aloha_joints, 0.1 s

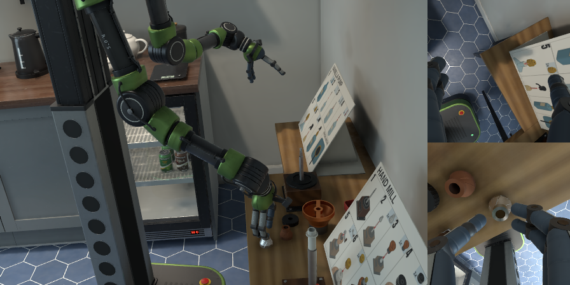R joints 11 8 57 44 -68 77, 475 -224 55, 0 0 -100, -28 -96 0, 32, tips 0 -25 145, 12 24 146, -12 24 147. L joints 64 -1 91 59 -73 79, 393 570 228, 38 18 -90, 88 -37 30, 126, tips 0 75 145, 12 -74 147, -12 -74 147. Torso joints 843. Base. Camera 670 -1432 974, -23 86 -45, 97 20 -10
[1.115, -0.022, 1.585, 1.022, -1.270, 1.383, 1.00, 0.000, 0.075, 0.145, 0.012, -0.074, 0.147, -0.012, -0.074, 0.147, 0.190, 0.137, 0.990, 0.768, -1.179, 1.340, 0.25, 0.000, -0.025, 0.145, 0.012, 0.024, 0.146, -0.012, 0.024, 0.147, 0.843, 0.000, 0.000, 0.000]

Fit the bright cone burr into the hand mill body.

[1.115, -0.022, 1.585, 1.022, -1.270, 1.383, 1.00, 0.000, 0.075, 0.145, 0.012, -0.074, 0.147, -0.012, -0.074, 0.147, 0.190, 0.174, 0.880, 0.790, -1.127, 1.283, 0.19, 0.000, -0.021, 0.145, 0.012, 0.020, 0.146, -0.012, 0.019, 0.147, 0.844, 0.000, 0.000, 0.000]
